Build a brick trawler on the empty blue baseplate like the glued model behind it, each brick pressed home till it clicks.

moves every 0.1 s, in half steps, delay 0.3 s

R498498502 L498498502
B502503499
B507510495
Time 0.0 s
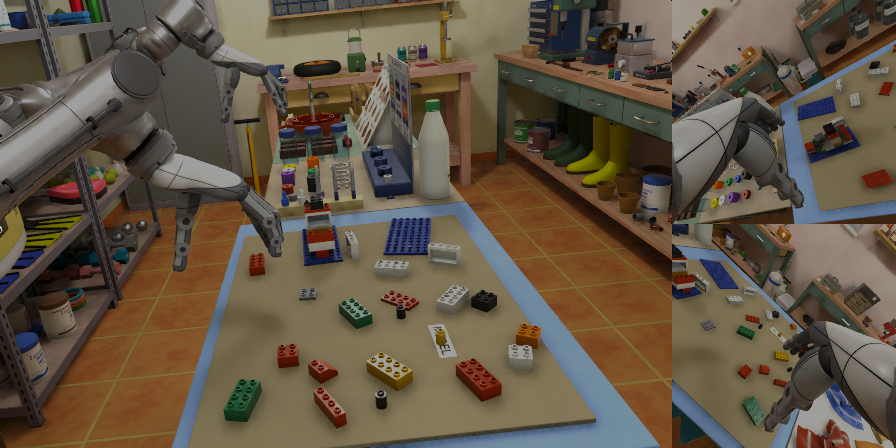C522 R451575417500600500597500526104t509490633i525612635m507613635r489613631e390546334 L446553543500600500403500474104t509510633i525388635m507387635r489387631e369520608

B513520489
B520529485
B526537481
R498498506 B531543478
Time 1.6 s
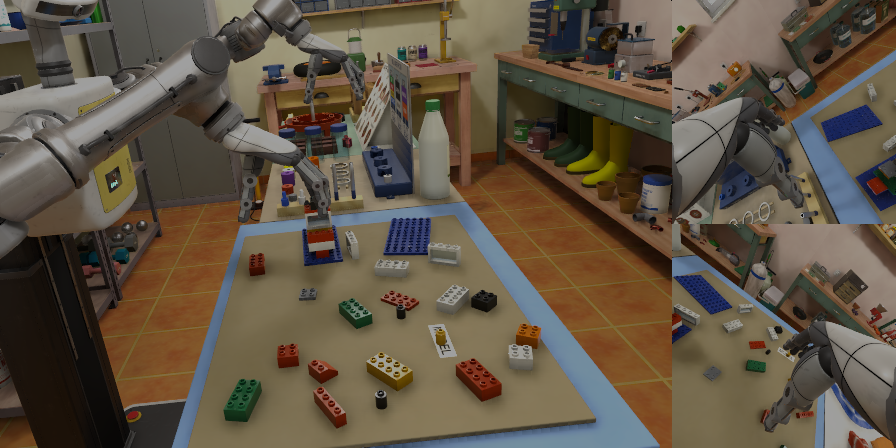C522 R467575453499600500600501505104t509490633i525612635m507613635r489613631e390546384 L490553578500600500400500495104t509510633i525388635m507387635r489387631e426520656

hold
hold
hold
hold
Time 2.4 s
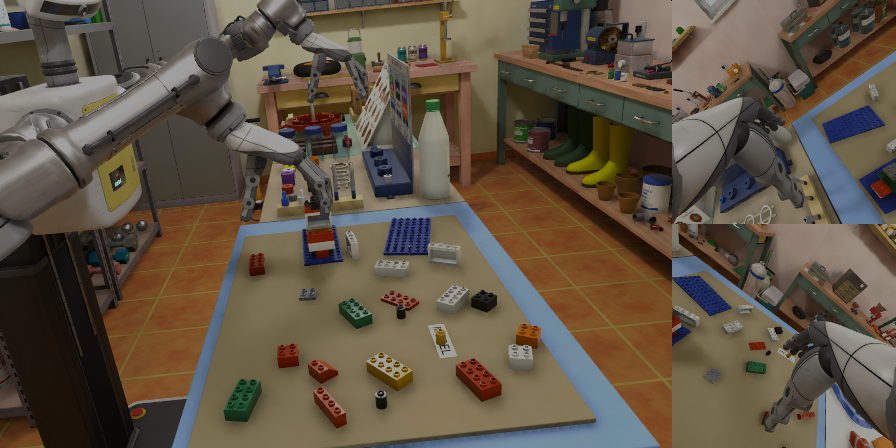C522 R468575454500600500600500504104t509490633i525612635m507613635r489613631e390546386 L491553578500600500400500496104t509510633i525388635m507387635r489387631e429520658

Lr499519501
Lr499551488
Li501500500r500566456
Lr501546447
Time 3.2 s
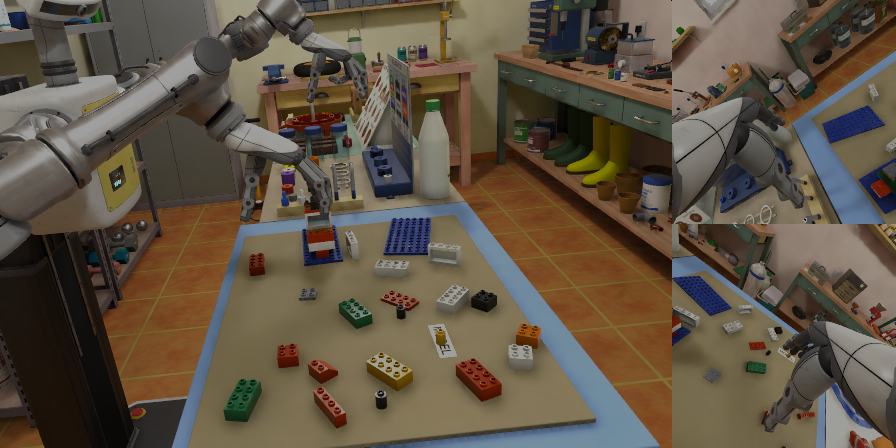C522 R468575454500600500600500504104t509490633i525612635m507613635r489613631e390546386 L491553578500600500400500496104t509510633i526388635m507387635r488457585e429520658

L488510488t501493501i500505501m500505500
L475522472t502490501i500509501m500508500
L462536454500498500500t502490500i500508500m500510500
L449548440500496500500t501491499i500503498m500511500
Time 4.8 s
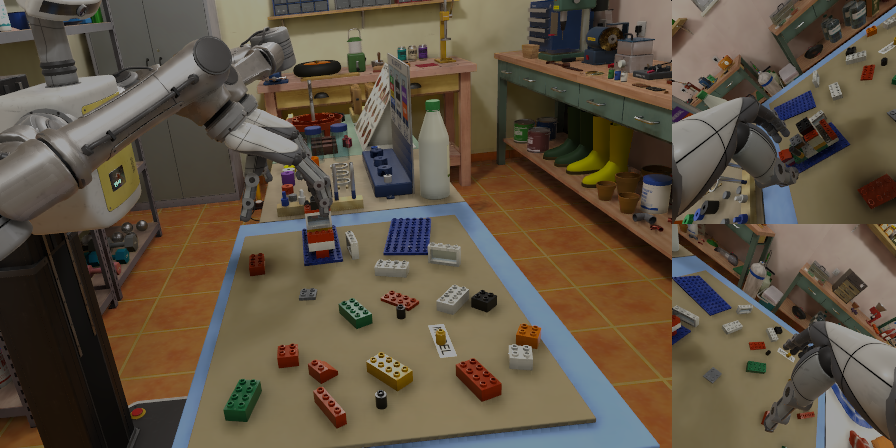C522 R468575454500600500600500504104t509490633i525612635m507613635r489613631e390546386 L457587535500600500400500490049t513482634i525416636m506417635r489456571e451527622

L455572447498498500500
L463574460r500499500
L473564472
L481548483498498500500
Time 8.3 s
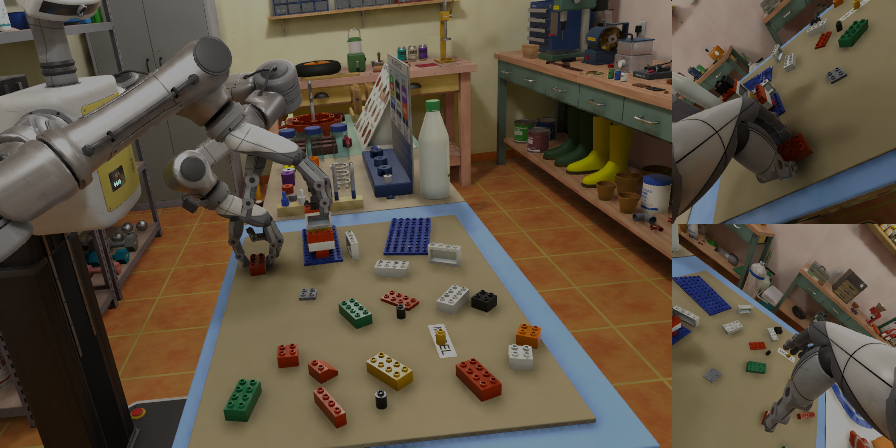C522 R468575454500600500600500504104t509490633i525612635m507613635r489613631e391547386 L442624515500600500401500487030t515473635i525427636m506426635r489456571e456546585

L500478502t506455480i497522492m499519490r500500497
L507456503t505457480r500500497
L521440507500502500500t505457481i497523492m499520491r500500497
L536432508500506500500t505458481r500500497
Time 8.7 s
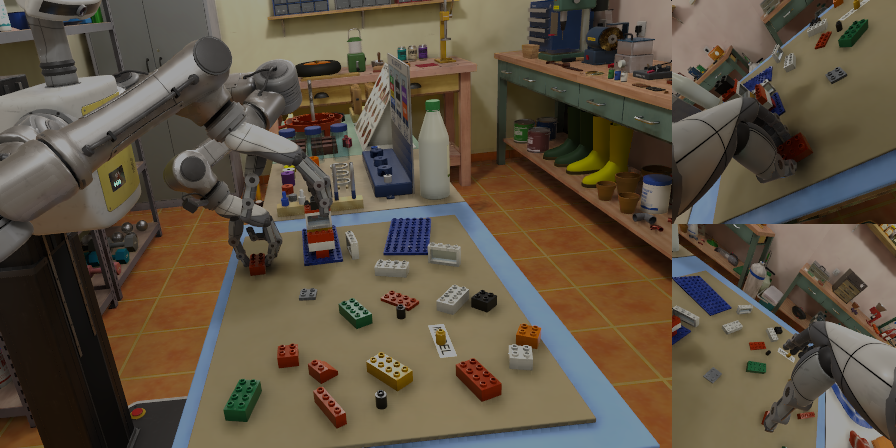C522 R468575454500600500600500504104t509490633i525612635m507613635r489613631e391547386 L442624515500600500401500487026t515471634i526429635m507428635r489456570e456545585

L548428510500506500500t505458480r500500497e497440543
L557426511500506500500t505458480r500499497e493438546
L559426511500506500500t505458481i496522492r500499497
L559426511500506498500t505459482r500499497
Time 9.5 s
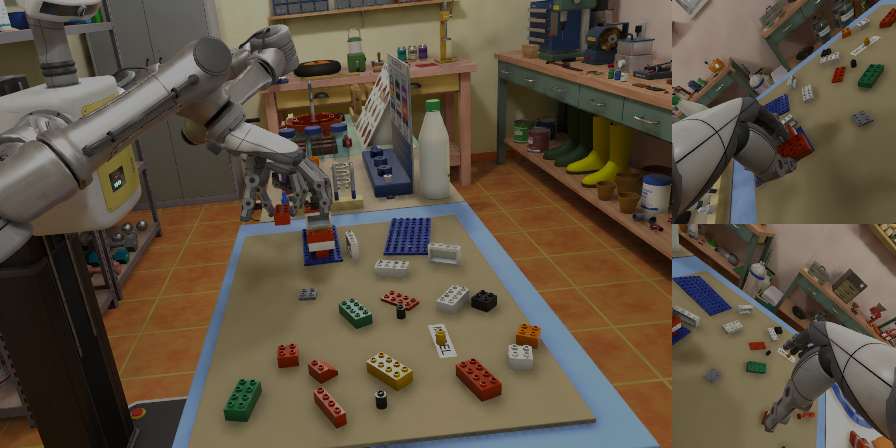C522 R468575454500600500600500504104t509490633i525612635m507613635r489613631e391547386 L460596517500600501400500494025t515470634i525429636m507428635r489455562e454525600

L590508515500510498500t504460482
L586524516500510498500t504460482
L580540515498508498500t504461483e506538513
L571552514498508498500t504461483e507542507
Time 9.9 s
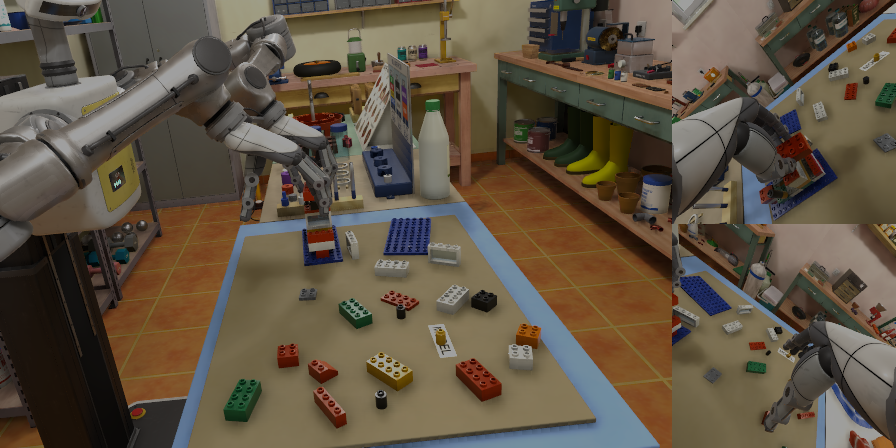C522 R468575454500600500600500504104t509490633i525612635m507613635r489613631e390547386 L477588520500600500400500501025t515470634i526429636m506428635r489454560e452521609

L569558515500508498500t504461483i497521493e508548501
L571560512500508498500t504461483m500518492e508548497
L573558512498508498500t504461483
L571558514498508498500t504462483
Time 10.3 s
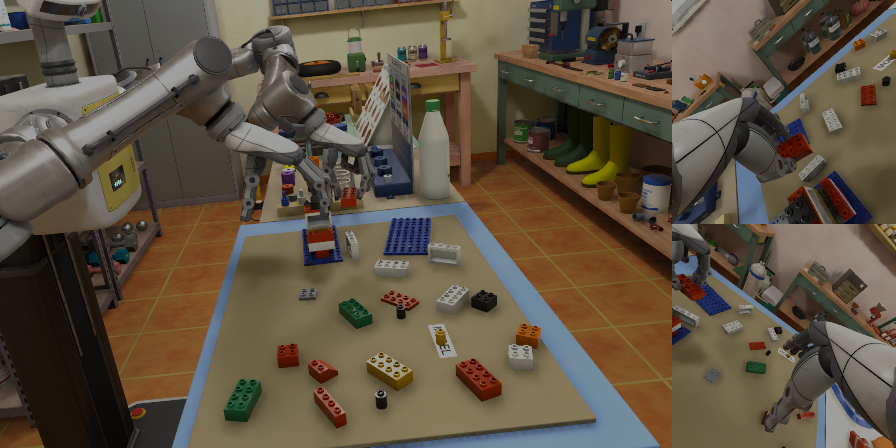C522 R468575454500600500600500504104t509490633i525612635m507613635r489613631e390546386 L493594523500600500400500507025t515470634i526429635m506428635r489454560e453528613

L565558513500508498500t504462484
L559554511500508498500t504462484
L542546507t504462484i496520493
L523540506t504462484
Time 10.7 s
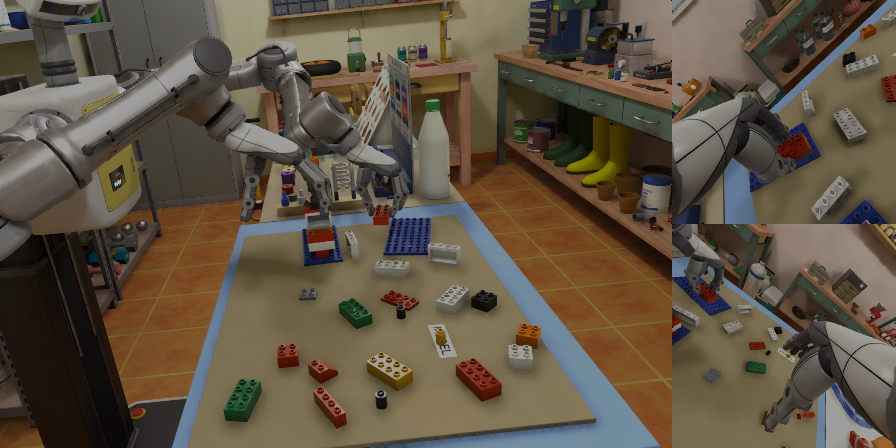C522 R468575454500600500600500504104t509490633i525612635m507613635r489613631e390546386 L512608526499600500401499514025t515470634i526429636m508428635r489454560e455538612

L509522503t504463484
L500508500t504462484
Lt504462484e499498494
L496498503500502498500t504462484
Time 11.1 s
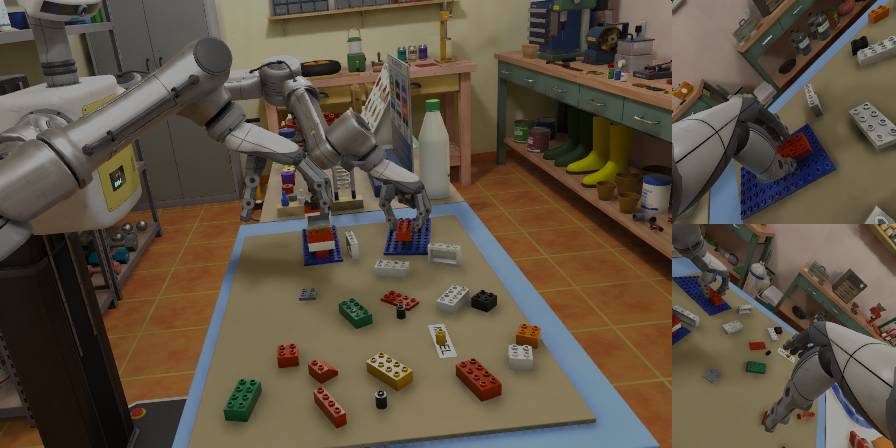C522 R468575454500600500600500504104t509490633i525612635m507613635r489613631e390546386 L522618527499600500402499518025t515470634i525429636m508428635r489454560e455546609

Lt504462484
Lt504462484
Lt504462484
L498498500t504462484
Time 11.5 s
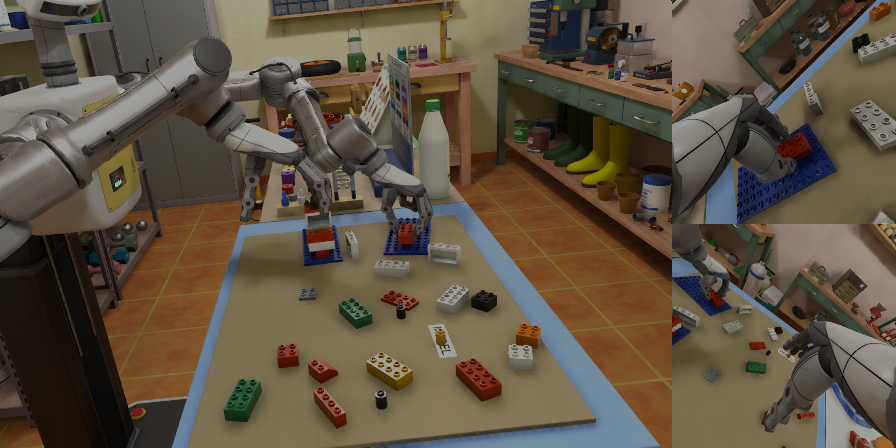C522 R468575454500600500600500504104t509490633i525612635m507613635r489613631e390547386 L523619527500600500402500518025t515470634i525429636m508428635r489454560e455546609

L498500500t504462484
L498504502500498500500t504462484
L499510504500496500500t504462484
L498510502t504462484
L498510502t504462484
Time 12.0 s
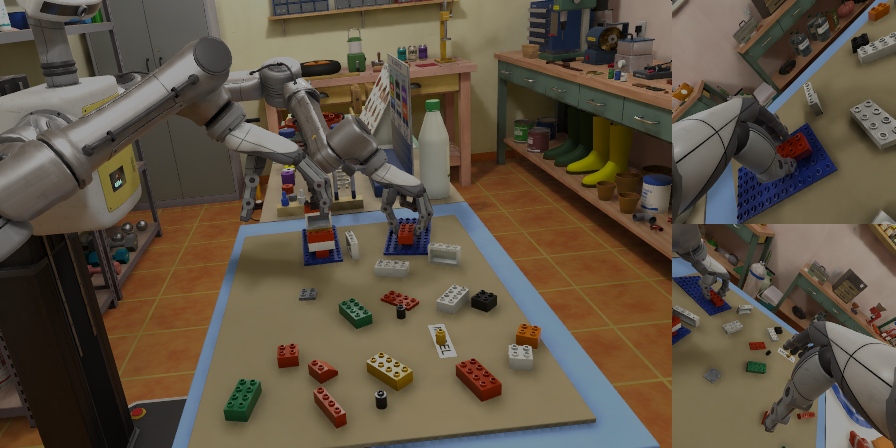C522 R468575454500600500600500504104t509490633i525612635m507613635r489613631e390547386 L523620527500600500402500519025t515470634i525429636m508428635r489454560e455546609

Lt504462484
Lt504462484m498518492
Lt504462484
Lt504462484
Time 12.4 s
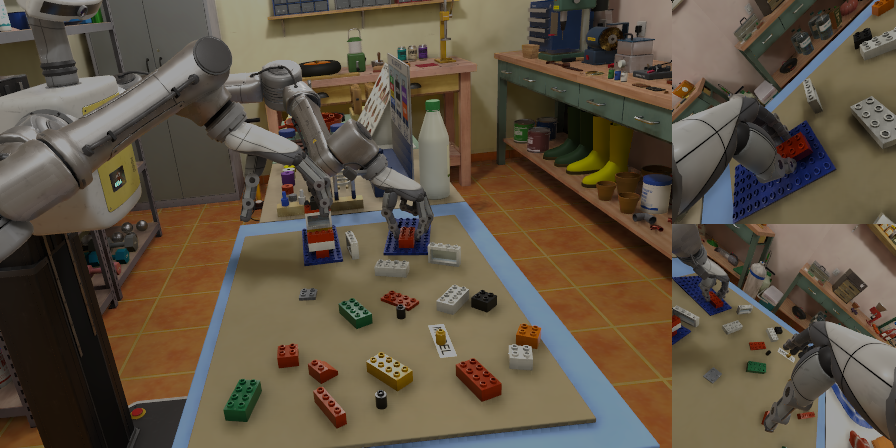C522 R468575454500600500600500504104t509490633i525612635m507613635r489613631e390547386 L523622527500600500401500517025t515470634i525429636m508428635r489454560e455548609

Lt504461484
Lt504461483i498521492m500519492
L496502503t504461483
L498510502t504461483
L498516500t504461483
L496522501t504460483
L496528501t504460483
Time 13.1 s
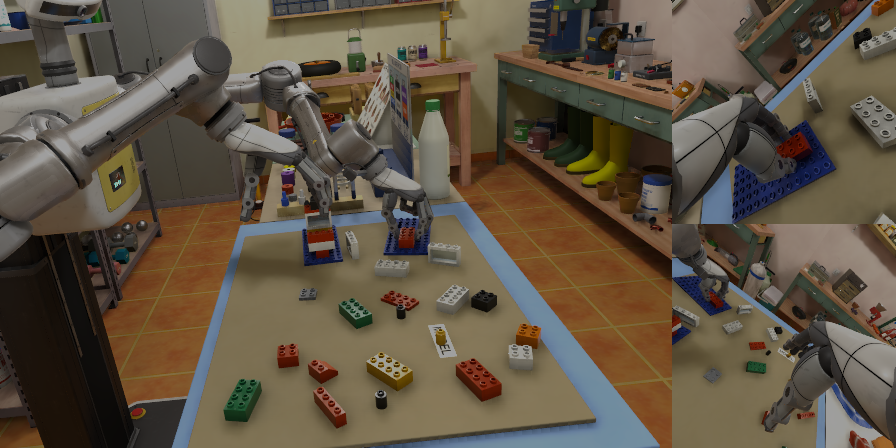C522 R468575454500600500600500504104t509490633i525612635m507613635r489613631e390547386 L523622527500600500401500517025t515470634i526429635m507428635r489454560e455548609

L498530500t505459482i497521493
L498532500t505458481m498519492
Lt505457480i497522492
L496526503t505457480
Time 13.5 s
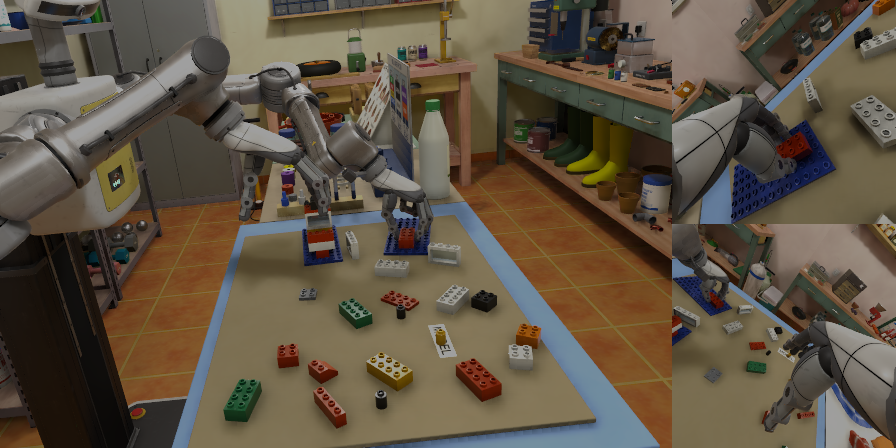C522 R467575454500600500600500504104t509490633i525612635m507613635r489613631e391547386 L523623527501600500401501517025t515470634i526429635m507429635r489454560e455549608

L496518503t505457480m500519491
L496510503t505457480
L496508501t505457480
L496508501t505457480
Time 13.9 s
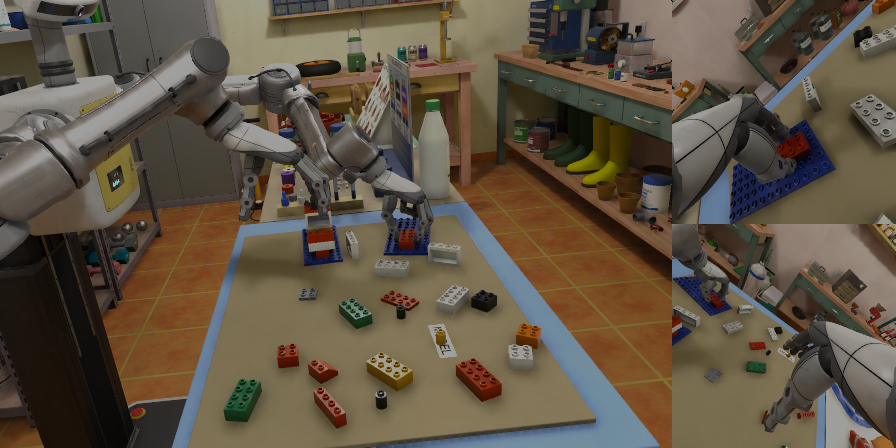C522 R467575454500600500600500504104t509490633i525612635m507613635r489613631e391547386 L523623527501600500401501517025t515470634i526429635m506429635r489454560e455550608

Lt505457480
Lt505457480
Lt505457480
Rr500499500 Lt506457480
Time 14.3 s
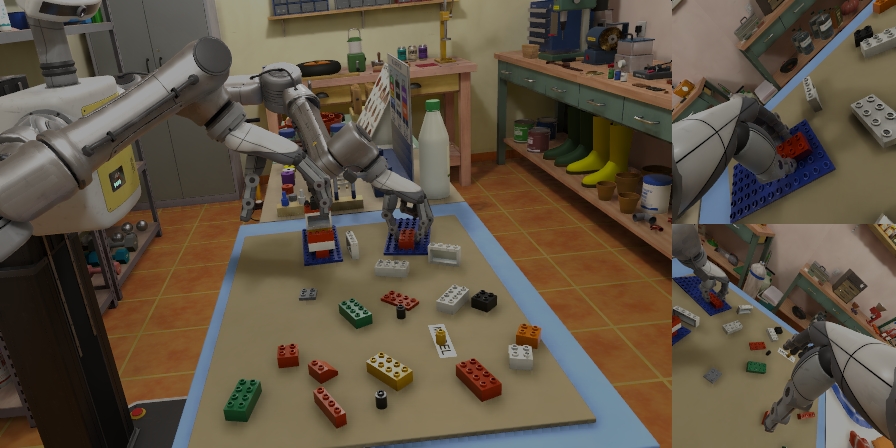C522 R468575454500600500600500504104t509490633i525612635m507613635r489613631e391547386 L523623527501600500401501516025t515470634i527430635m508429634r489454560e455549608

Rr499479500 Lt506457480
Ri501500500r499445485 Lt506457480
Rr500437458 Lt506457480
Rr501457444 Lt506457480
Rr502485458 Lt506457480
Lt506457480
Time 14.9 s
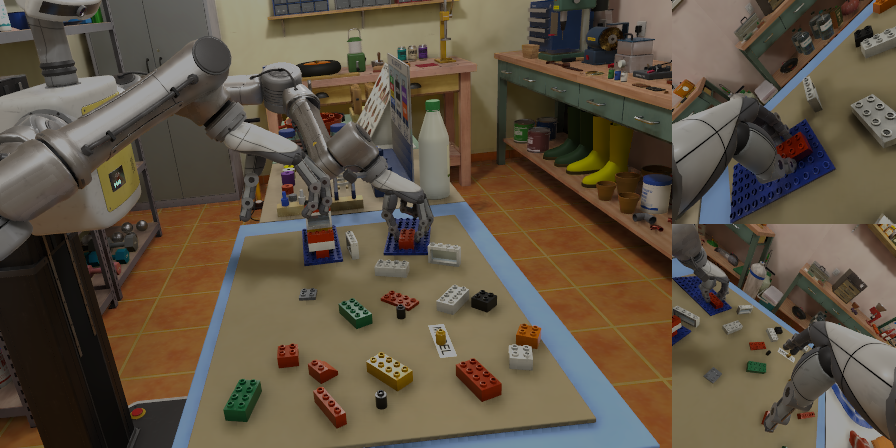C522 R468575454500600500600500504104t509490633i525612635m507613635r487571624e390547386 L523623527501600500401501516025t515470634i527429635m508429634r489454560e455549608

Rr501500494 Lt506457480
Rr500500498 Lt504467487i497517495m498515494
L496504501t501488497i499506498m499505498
L496500501t500501500i500499500m501500500
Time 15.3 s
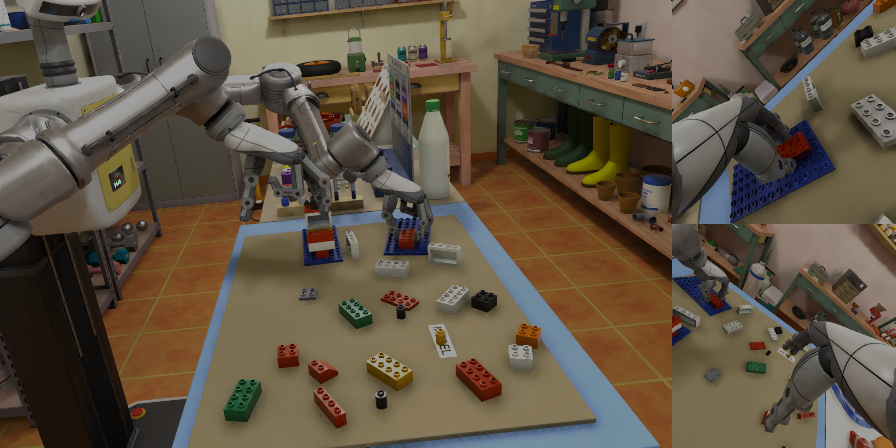C522 R468575454500600500600500504104t509490633i526612635m507613635r489543573e390547386 L523623527501600500401501516025t515470634i527429635m508429634r489454560e455549608

Lm501500500
Lm501500500
Lt500500499i500499500m500499500
Lt500502500i500497500m500497500
Lt499507500i500493500m500493500r500501503
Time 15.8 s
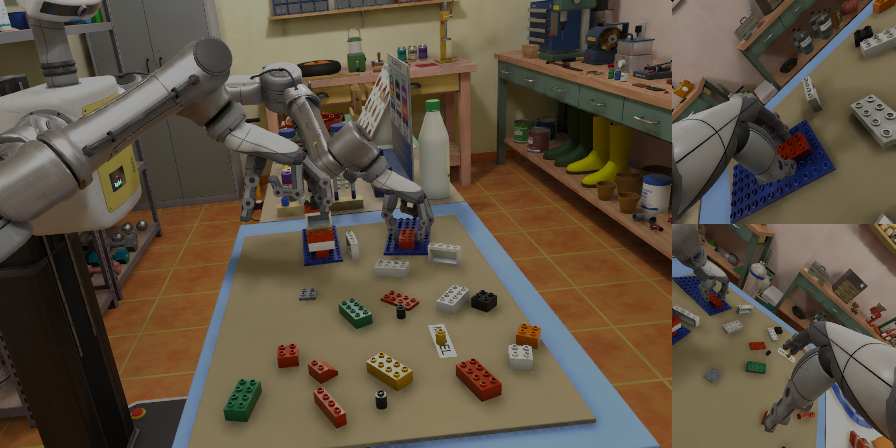C522 R468575454500600500600500504104t509490633i526612635m507613635r489543572e390547386 L523623527500600500401500517029t515473634i527428635m508427635r489454560e455549608

L498496502t499508500i499490500m499490500r500501506
L499482504t499505500i499490500m499494500r500501507e500484498
L496466511t500501500i499496500m499499500r500501506
L491448530i500501500r500501505
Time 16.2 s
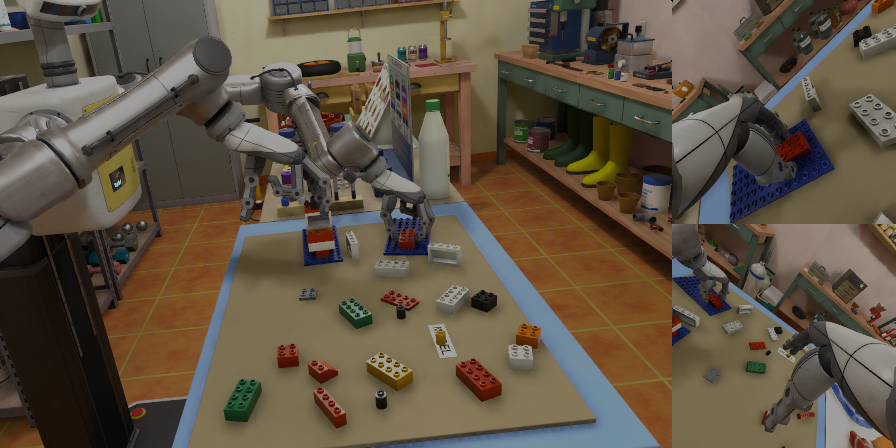C522 R468575454500600500600500504104t509490633i526612635m507613635r489543572e390547386 L523623527500600500401500517038t514477634i527424635m508422635r489454562e455549608

L488438549i500503500r500501504
L485438567
L481442580e478456573
L480446586e472456576
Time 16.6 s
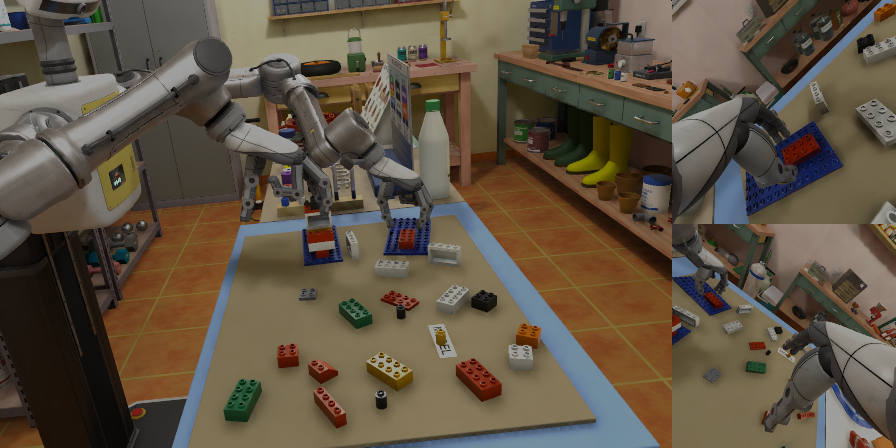C522 R468575453500600500600500504104t509490633i526612635m507613635r489543572e390546386 L522617530501600500401501517046t514480634i526417635m507419635r489456569e455544612

L480446585e469456570
L480444585
L480446586
L480446586
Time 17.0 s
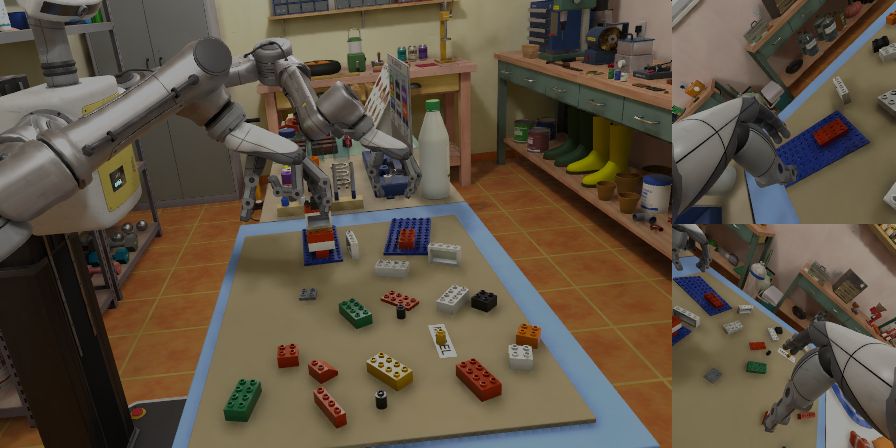C522 R468575454500600500600500504104t509490633i526612635m507613635r489543572e390547386 L518603549501600500401501517044t514479634i526419635m507419635r489456571e450535628

L480446586
L480446586e451464559
L480446585e448460553
L479446583
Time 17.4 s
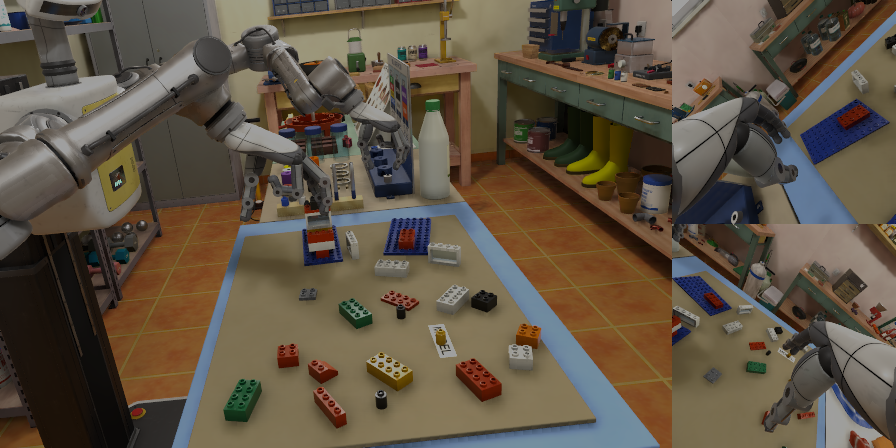C522 R468575454500600500600500504104t509490633i526612635m507613635r489543572e390546386 L514591567501600500401501517044t514479634i526419635m507419635r489456571e441526644

L481448580
L485460565
L489472544
L495486521
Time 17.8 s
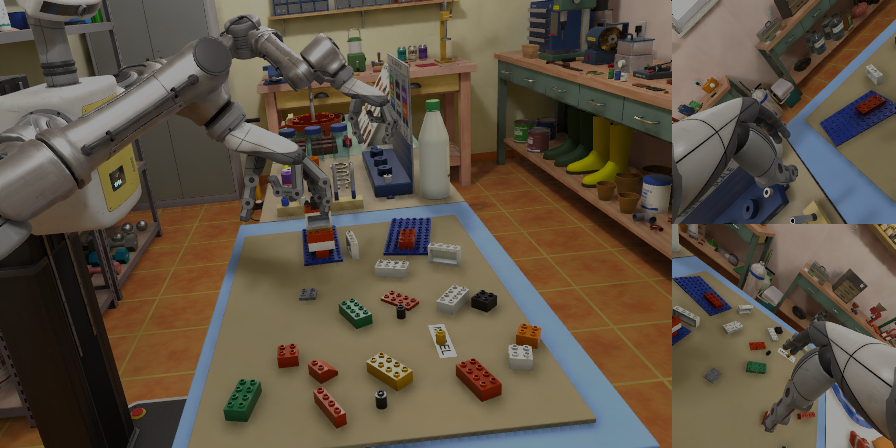C522 R468575454500600500600500504104t509490633i526612635m507613635r489543572e390546386 L510579585501600500401501517044t514479634i526419635m507419635r489456571e429518658

L497496507
L498498502
hold
hold
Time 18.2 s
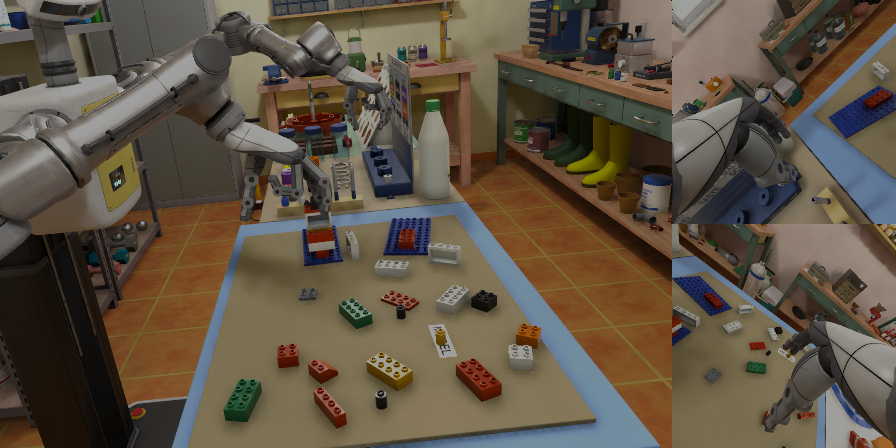C522 R468575454500600500600500504104t509490633i526612635m507613635r489543572e390547386 L508575593500600500401500517044t514479634i526419635m507419635r489456571e422516664

R499498504502500500500 L498498500498500500500
R500500512508502501500
R502500522516504501500e509510503
R505498532527504502500e506510501
R507496541537506504500e507516503
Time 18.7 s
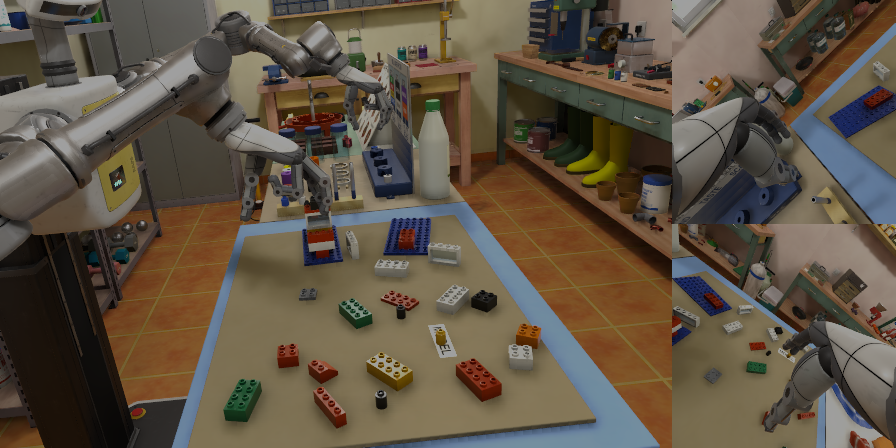C522 R468575454500600501600500504104t509490633i526612635m507613635r489543572e390547386 L508575593500600500401500517044t514479634i526419635m507419635r489456571e422516664

R511494551546510507500e508526501
R514486559556514509500e511528504
R518476562565518511500e509534503
R524466561576524516500e509538505
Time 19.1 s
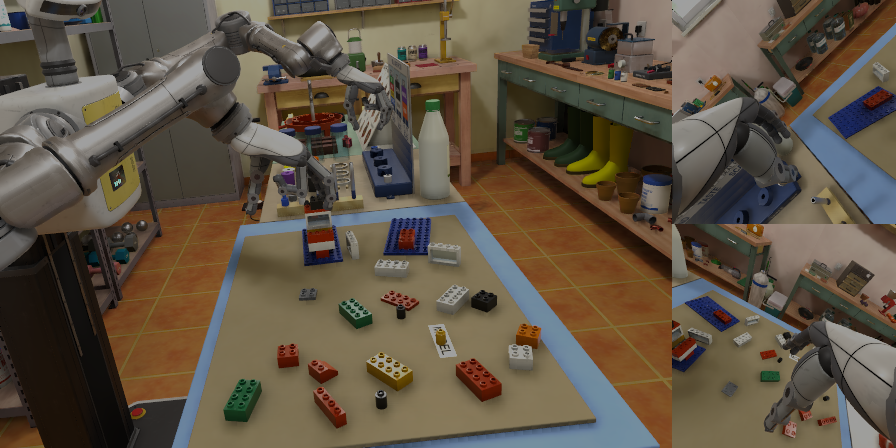C522 R469575462498598520600502501104t509490633i526612635m507613635r489543572e391549387 L508575593500600500401500517044t514479634i526419635m507419635r489456571e422516664

R534454555585528520500e509540507
R544442545591532525500e509544507
R555432527600536530500e508550509
R571426500608542537500e506554509
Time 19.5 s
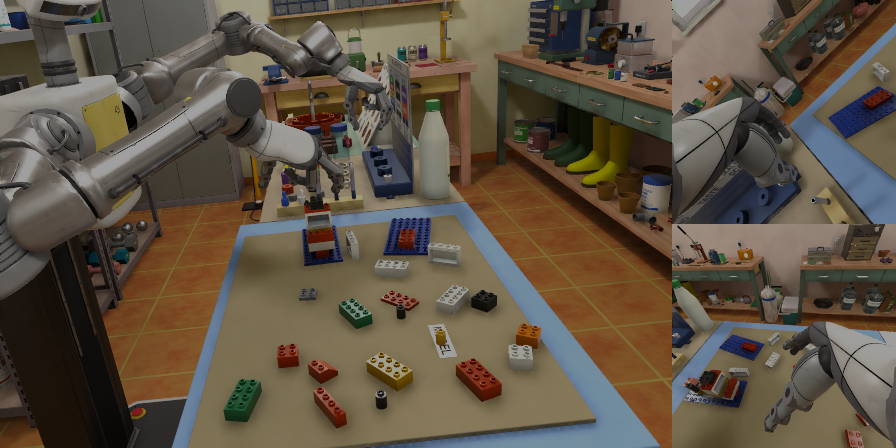C522 R474569476495577564599514490104t509490633i526612635m507613635r489543572e393555387 L508575593500600500401500517044t514479634i526419635m507419635r489456571e422516664

R588428467617546543500e506554511
R602440430623550546500e504558513
R612460394628554552500e505560515
R612480372631550555500e509556519
